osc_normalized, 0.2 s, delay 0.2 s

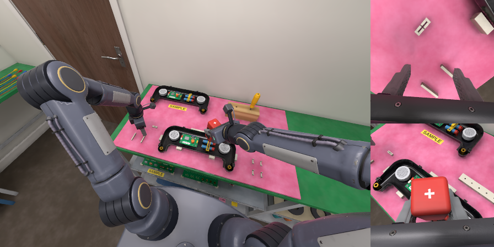R 411 12 220, 50 50 -71, 71 -71 0, 42. L 417 385 64, 0 0 -100, -78 -62 0, 69. Base. Camera 44 22 716, 58 17 -80, 29 -96 0

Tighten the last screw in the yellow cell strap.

[-0.002, -0.002, -0.044, -0.001, 0.002, -0.012, 0.45, 0.000, 0.000, 0.000, 0.000, 0.000, 0.000, -0.26, 0.000, 0.000, 0.000]
